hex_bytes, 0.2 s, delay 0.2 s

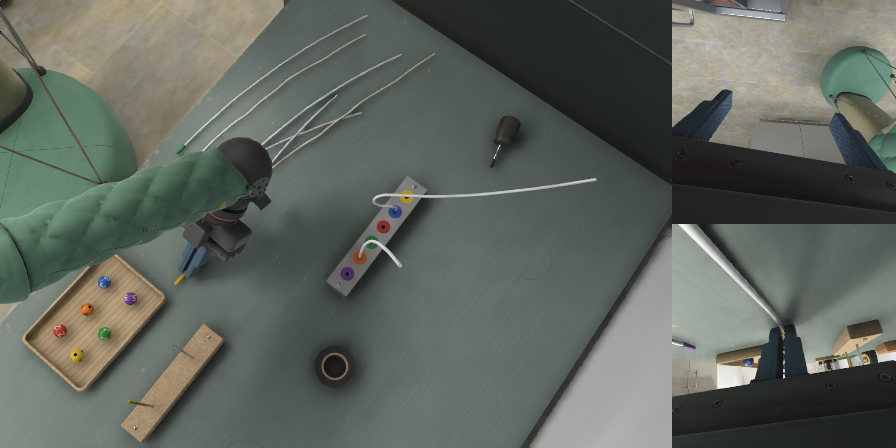R -211 1120 257, -45 72 -53, 76 0 -65, 4. L -223 814 1036, 0 100 0, -71 0 -71, 110. Camera 1135, 2 96 28, 100 -2 0

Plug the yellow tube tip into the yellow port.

7EE8057DF7EF7FE80EFFF800800800800800800000
